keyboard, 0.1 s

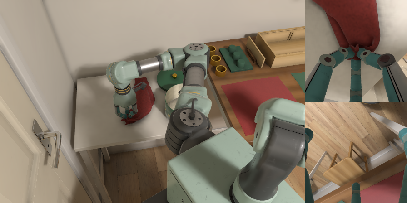R 434 729 400, 0 100 0, -50 0 87, 142, tips 0 -82 147, 71 41 147, -71 41 147. L -139 849 670, 0 100 0, 91 -1 -42, 3, tips 0 8 148, 8 -6 148, -9 -5 146. Base. Camera 884, -3 75 66, 100 4 0

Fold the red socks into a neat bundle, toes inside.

L> d1 z8
